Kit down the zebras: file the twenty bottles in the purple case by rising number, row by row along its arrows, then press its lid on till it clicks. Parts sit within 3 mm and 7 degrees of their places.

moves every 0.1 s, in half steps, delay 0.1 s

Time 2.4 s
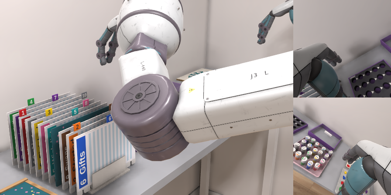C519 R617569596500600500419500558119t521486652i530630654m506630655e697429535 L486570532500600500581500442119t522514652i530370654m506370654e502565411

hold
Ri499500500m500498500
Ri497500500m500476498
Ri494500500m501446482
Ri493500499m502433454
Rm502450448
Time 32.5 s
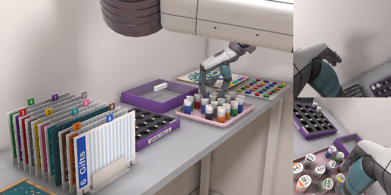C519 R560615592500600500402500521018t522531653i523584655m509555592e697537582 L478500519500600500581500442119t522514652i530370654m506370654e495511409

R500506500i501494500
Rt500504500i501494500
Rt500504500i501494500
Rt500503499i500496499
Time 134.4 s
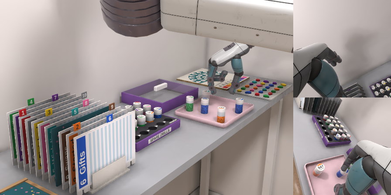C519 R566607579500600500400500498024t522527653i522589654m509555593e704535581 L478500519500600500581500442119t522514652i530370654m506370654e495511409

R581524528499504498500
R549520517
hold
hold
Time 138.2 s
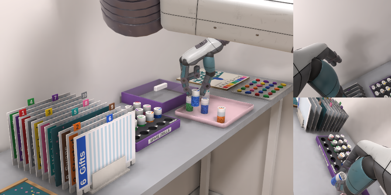C519 R536600552500600500400500496009t521537653i523578654m509555579e673540585 L478500519500600500581500442119t522514652i530370654m506370654e495511409

R411498435e398510489
R411500435501498502500e397510483
R411498435501496502500
R411500435
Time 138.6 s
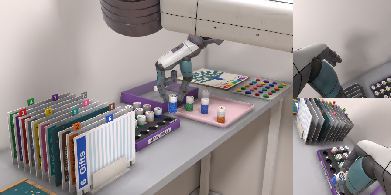C519 R520600540501600499400501495009t521537653i523578654m509555579e650542583 L478500519500600500581500442119t522514652i530370654m506370654e495511409

R411498435501498502500
R416508437e409508467
R425520443501498502500e416508465
R444538460
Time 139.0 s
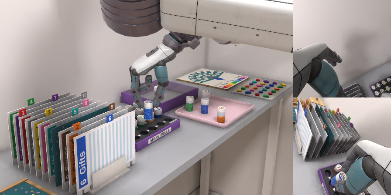C519 R499600525501600500400501493009t521537653i523578654m509555579e629544576 L478500519500600500581500442119t522514652i530370654m506370654e495511409

R473558481
R497556497
R503530503
hold
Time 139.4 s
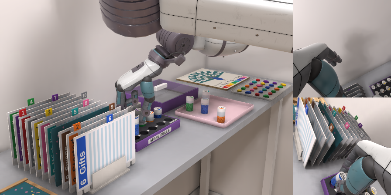C519 R491610519501600500400500492009t521537653i523578654m509555579e621549572 L477500519500600500581500442119t522514652i530370654m506370654e495511409

hold
hold
R500504500
R501508502
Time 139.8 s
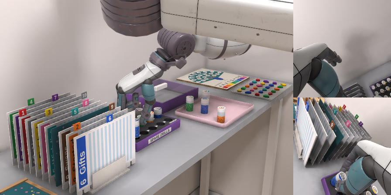C519 R492611519500600500400500492009t521537653i523578654m509555579e622550572 L478500519500600500581500442119t522514652i530370654m506370654e495511409

R501512502
R500514500
R500510500
R500504500
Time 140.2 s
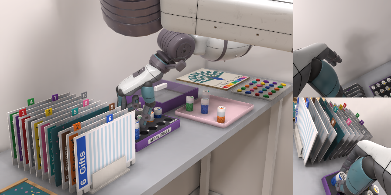C519 R492612520500600500400500492009t521537653i523578654m509555579e622551572 L478500519500600500581500442119t522514652i530370654m506370654e495511409

hold
hold
R500518500t501508498i501492498
R500532500t500501500i500499500
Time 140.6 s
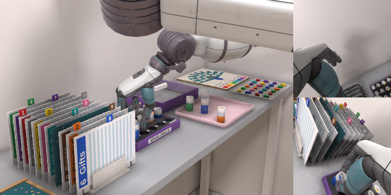C519 R492613520500600500400500492009t521537653i523578654m509555579e622551571 L478500519500600500581500442119t522514652i530370654m506370654e495511409

R502528499t500499500i500501500e498508499
R500508500
Rt500499500i500501500
hold
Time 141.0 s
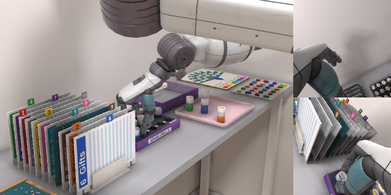C519 R492618520500600500400500492012t521535653i523580655m509555579e622553571 L478500519500600500581500442119t522514652i530370654m506370654e495511409

R500498500t500495500i499505500m500500501
R500492500t501491500i499510500m500499507
R500474500t500493500i499508500
R500458500m500500507
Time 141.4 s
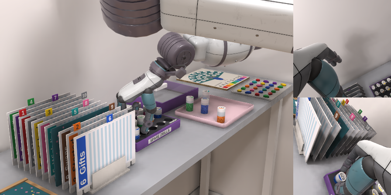C519 R492617520500600500400500492021t521529653i522586655m509555582e622552571 L478500519500600500581500442119t522514652i530370654m506370654e495511409

R500462500m500500507
R504476505m500500507
R519480530m500499504
R536476558500502500500m500500503e547476525
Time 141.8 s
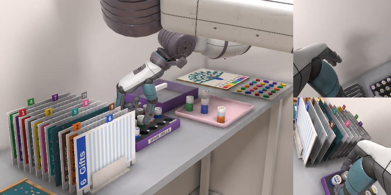C519 R492610520500600500400500492024t521527653i522589655m509554591e622550572 L478500519500600500581500442119t522514652i530370654m506370654e495511409

R551482579
R557492587500502500500
R562502588499504498500
R559502587e574488524
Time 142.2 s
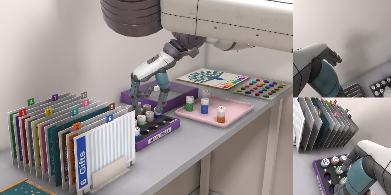C519 R502607534499600500400499493024t521527653i522589655m509554593e635546578 L478500519500600500581500442119t522514652i530370654m506370654e495511409

R557500587e575484521
R556498590500504500500e574486517
R558500589e571490514
R560502589500504500500e570490512
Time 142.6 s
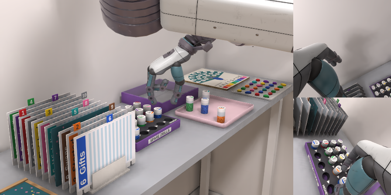C519 R516607555500600500400500496024t521527653i522589655m509554593e651544582 L478500519500600500581500442119t522514652i530370654m506370654e495511409

R558500589
R558500589499504498500
R558500589
R557504587500502500500e559488503
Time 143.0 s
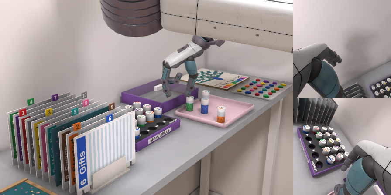C519 R528607574500600500400500499024t521527653i522589655m509554593e666542584 L478500519500600500581500442119t522514652i530370654m506370654e495511409

R554514582500502500500
R546524570500504500500
R529522541
hold
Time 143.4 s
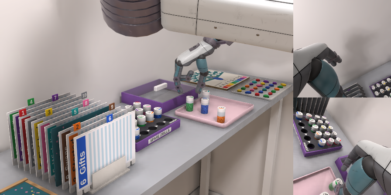C519 R539610590500600499400500501024t521527653i522589655m509554593e677541584 L478500519500600500581500442119t522514652i530370654m506370654e495511409

hold
hold
hold
R498516501t500502500i500497500
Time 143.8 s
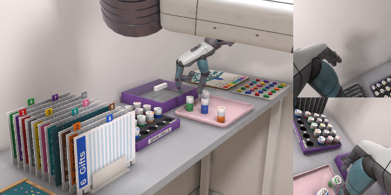C519 R539610590500600500400500501024t521527653i522589655m509554593e678542584 L478500519500600500581500442119t522514652i530370654m506370654e495511409

R498532501t500505500i500494500
R498538501
R499530502t500504500i501494500
R500516500t500504500i501494500
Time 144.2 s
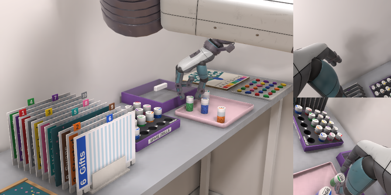C519 R539616590500600500400500501018t521531653i523584655m509554593e677544584 L478500519500600500581500442119t522514652i530370654m506370654e495511409

R502506499t500504500i501494500
Rt500504500i501494500
Rt500504500i500494500
Rt500503499i500496499m500500499
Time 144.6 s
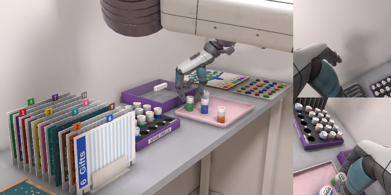C519 R539618590500600500400500501012t521534653i524578655m509554593e677545584 L478500519500600500581500442119t522514652i530370654m506370654e495511409

Rt501510497i502490496m500500497
R500498500t502517495i503484494m500499496
R500478500t502517495i503484494m500500496
R500454500t501517496i502484495m500500496e503478503
R500432500m500500496e506468505
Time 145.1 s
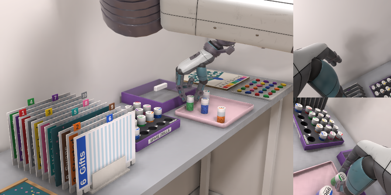C519 R539616590500600500400500501009t522536653i524576654m509554589e677544584 L478500519500600500581500442119t522514652i530370654m506370654e495511409

R496422495m500500496
R480438468499498498500m500500496
R461458441499496498500
R447480422t502516496i503483495m500500496
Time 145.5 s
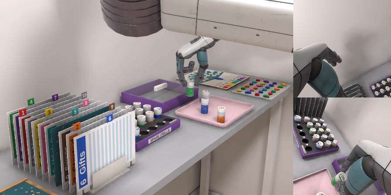C519 R539603590499600500400499501009t521536653i524576655m509554585e677539585 L478500519500600500581500442119t522514652i530370654m506370654e495511409

R443494415502496499500e441502499
R441502409500494500500e439502498
R441498409m500501498e434504495
R441498409500496500500e433508493
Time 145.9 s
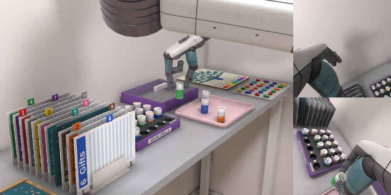C519 R526600571500600500400500497009t521536653i524576655m509554581e665539585 L477500519500600500581500442119t522514652i530370654m506370654e495511409

R442500411501496502500e430508490
R442502411501496502500e430508488
R442500411500496500500e422506484
R441500409500494500500e423510481
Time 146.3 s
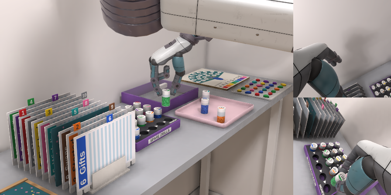C519 R514600552500600500400500494010t521536653i524576655m509555579e651541583 L478500519500600500581500442119t522514652i530370654m506370654e495511409

R442500411e422508477
R446514418501496502500e428512476
R453528428500496500500e439518477
R473550458e463528482
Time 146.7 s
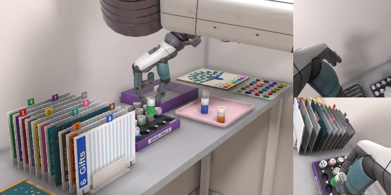C519 R503600535500600500400500492010t521536653i524576655m509555579e634542578 L478500519500600500581500442119t522514652i530370654m506370654e495511409

R492558486t503517495m500501499e491532490
R501540502499500502500e503520497
R502516501
hold
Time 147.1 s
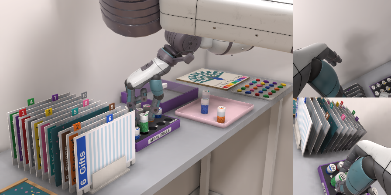C519 R498611528501600500401501490010t522536653i524576655m509556578e629548576 L477500519500600500581500442119t522514652i530370654m506370654e495511409

hold
R499502502
R499506502
R501510502
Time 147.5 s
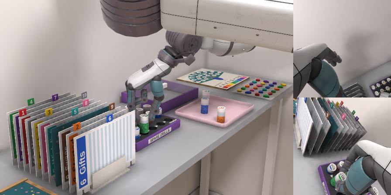C519 R498611528500600500401500490010t522536653i524576655m509556578e630548576 L478500519500600500581500442119t522514652i530370654m506370654e495511409

R500512500
R500508500
R500504500
hold
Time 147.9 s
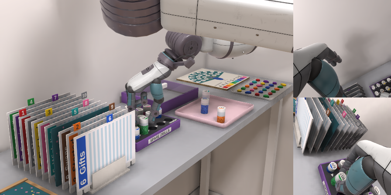C519 R498613528500600500401500490010t522536653i524576655m509556578e630549575 L478500519500600500581500442119t522514652i530370654m506370654e495511409

hold
R500518500t502512497i502487496
R502532499t501504499i501496499
R502528499t500499500i500501500
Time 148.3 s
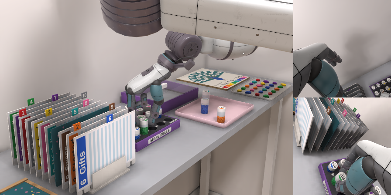C519 R498615528500600500401500490010t522536653i524577655m509556578e630550575 L478500519500600500581500442119t522514652i530370654m506370654e495511409

hold
Rt500499500
Ri500501500
R500498500t500497500i499503500
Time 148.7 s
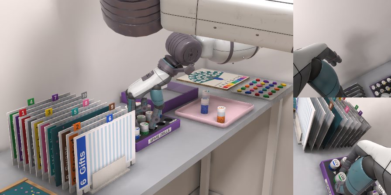C519 R498618528500600500401500490013t522534653i524578655m509556578e630551575 L478500519500600500581500442119t522514652i530370654m506370654e495511409

R500492500t500493500i498509499m500499504
R500468500t500491500i498510499m500498509
R505448503t500495500m500498509e502470508
R530450516500502500500t500499500i500503500m500499509
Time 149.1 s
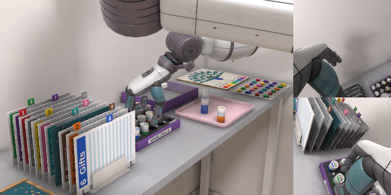C519 R498615528500600500401500490022t521528653i522586654m509555582e630550575 L478500519500600500581500442119t522514652i530370654m506370654e495511409

R560466532m500500506
R580484545500504500500
R588494551500504500500m499501502e594486528
R593502552499504498500e599486525
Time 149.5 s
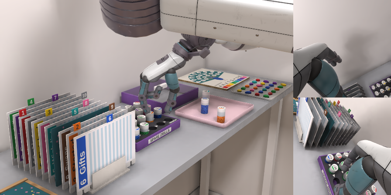C519 R508607534499600500400499492024t521527653i522589654m509554591e641546580 L477500519500600500581500442119t522514652i530370654m506370654e495511409

R593500552499504498500m500500501e602486520
R592500550499504498500m500500501e600486514
R592500550499504498500e603484511
R591500552499504498500e600484506
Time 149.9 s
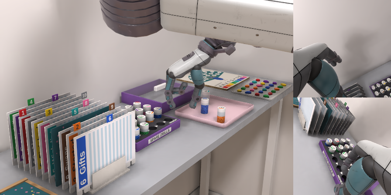C519 R531607546499600500400499495024t521527653i523589654m509554593e663543584 L478500519500600500581500442119t522514652i530370654m506370654e495511409

R591502552499504498500e601484501
R591500552499504498500e601482497
R590504550499504498500e598484492
R585514546500504500500e590484488
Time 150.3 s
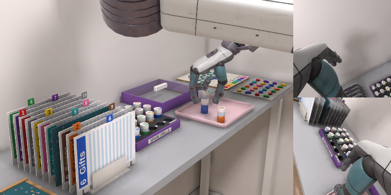C519 R550607557500600500400500498024t521527653i523589654m508554593e684540584 L478500519500600500581500442119t522514652i530370654m506370654e495511409

R572524539500504500500
R543520525
R516508510
R498500501499500498500
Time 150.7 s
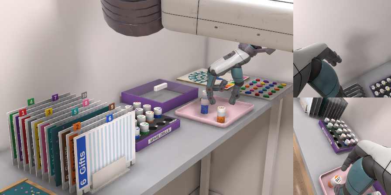C519 R563611563499600500400499501024t521527653i523589654m508554593e700537582 L478500519500600500581500442119t522514652i530370654m506370654e495511409

hold
R498502501t500501500
R500516500t500505500i500496500
R498532501
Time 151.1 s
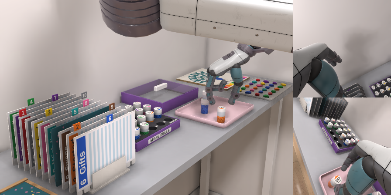C519 R562611563500600500400500501024t522527653i523589654m508554593e700537582 L477500519500600500581500442119t522514652i530370654m506370654e495511409

R498536501t500504500
R498530501t500504500i500496500
R500518500
Rt499503500i500496500
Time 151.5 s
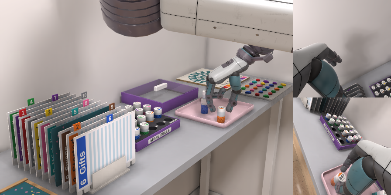C519 R562618563500600500400500500016t522533653i523584655m508554593e699540582 L478500519500600500581500442119t522514652i530370654m506370654e495511409

Rt499503500i500496500
Rt500503500
Rt500504500i500496500
Rt500499500i500501500
Rt501505499i501494499m500500499
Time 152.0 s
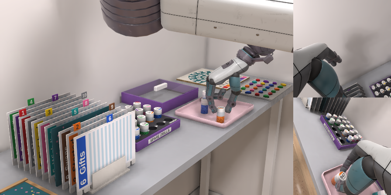C519 R562618563500600500400500501011t521536653i523580655m508554593e699540582 L478500519500600500581500442119t522514652i530370654m506370654e495511409

Rt501512497i502488497m500499496
R500496500t502517495i503483495
R500478500i502485495m500500496
R500454500t502517495i502484495m500500496
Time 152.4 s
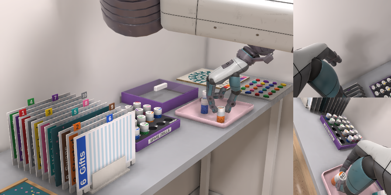C519 R562618563500600500400500501008t521537653i524578655m508554590e699540582 L478500519500600500581500442119t522514652i530370654m506370654e495511409

R500432500m500500496
R495424497m500500496e499476502
R468438484500498500500m500500496e471484509
R437458471500496500500e433494514
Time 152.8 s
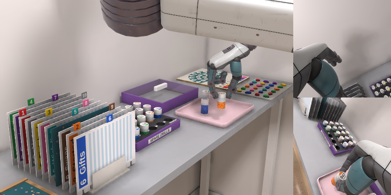C519 R561603563500600500400500501008t521538653i523578654m509554585e700536582 L478500519500600500581500442119t522514652i530370654m506370654e495511409

R415482461499496498500m500500496
R406494457500496500500
R404502452500494500500
R405500453m500501498
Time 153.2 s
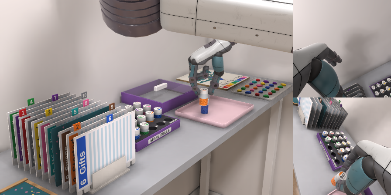C519 R546600556500600500400500498008t521538653i523578654m509554581e683537585 L477500519500600500581500442119t522514652i530370654m506370654e495511409

R405498453501496502500e393510497
R405498453501494502500
R405500453501494502500
R405502455501494502500
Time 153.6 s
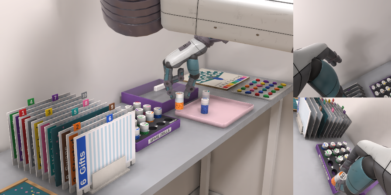C519 R526600546500600500400500494009t521538653i523578654m509555579e660540584 L478500519500600500581500442119t522514652i530370654m506370654e495511409

R413514459e406510480
R425528464501496502500
R456548478
R485558492
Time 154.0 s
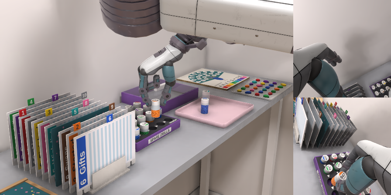C519 R506604537500600500401500490009t521538653i523578654m509555579e641543580 L477500519500600500581500442119t522514652i530370654m506370654e495511409

R502542501
R503516503
hold
hold
